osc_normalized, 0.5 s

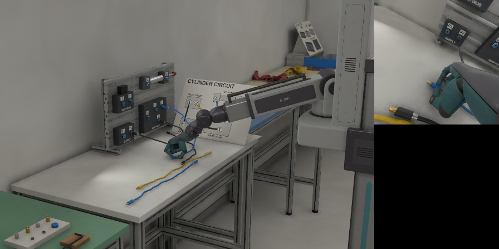R 649 285 -4, 2 25 -97, 100 -4 1, 0, tips 18 38 103, 20 58 102, 7 32 70, -8 29 65, -17 31 56. Base. Camera -469 2328 809, 44 -86 -27, -89 -46 0

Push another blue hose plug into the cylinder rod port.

[0.058, -0.156, 0.232, 0.278, -0.012, -0.233, 0.99, -0.002, -0.042, 0.032, -0.006, 0.039, 0.035, 0.000, 0.000, 0.000, 0.001, -0.001, -0.009, -0.003, 0.000, -0.011, 0.000, 0.000, 0.000]
